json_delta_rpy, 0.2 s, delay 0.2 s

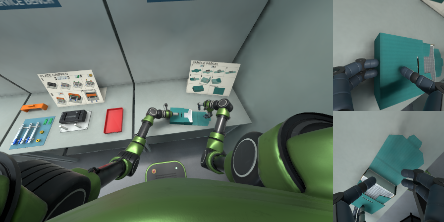R 506 -354 85, 7 15 -99, -85 -51 -14, 49, tips 0 -33 133, 12 33 134, -12 33 135. L 539 -115 43, 34 -46 -82, -26 -89 38, 42, tips 0 31 129, 12 -27 131, -12 -29 131. Base. Camera 99 -9 892, 49 -6 -87, -12 -99 0

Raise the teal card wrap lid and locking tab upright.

{"right": {"position": {"x": -0.5, "y": -12.7, "z": -2.1}, "rotation": {"roll": -3.5, "pitch": -2.1, "yaw": 4.9}, "grip": 0.25, "thumb": {"thumb_x": 0.0, "thumb_y": 5.2, "thumb_z": -2.2}, "index": {"index_x": 0.0, "index_y": -3.6, "index_z": -0.8}, "middle": {"middle_x": 0.0, "middle_y": -4.2, "middle_z": -1.4}}, "left": {"grip": 0.34}}
